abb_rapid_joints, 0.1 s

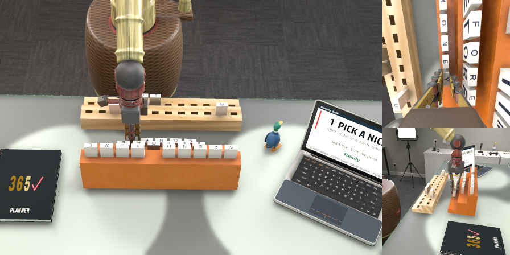R joints 1 13 29 87 0 51 -88, 612 -15 78, 0 0 -100, 100 -6 0, 15. Torso joints 319. Camera 1821 -1 1590, -63 9 -77, 8 100 4
MoveAbsJ [1.5,13.0,29.0,87.2,-0.3,50.9,-87.8], vmax, fine, tool0;
g_MoveTo 14.8;
Set_torso [319.3];

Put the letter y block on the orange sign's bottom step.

MoveAbsJ [1.6,13.6,29.5,87.2,-0.3,49.6,-87.9], vmax, fine, tool0;
g_MoveTo 8.1;
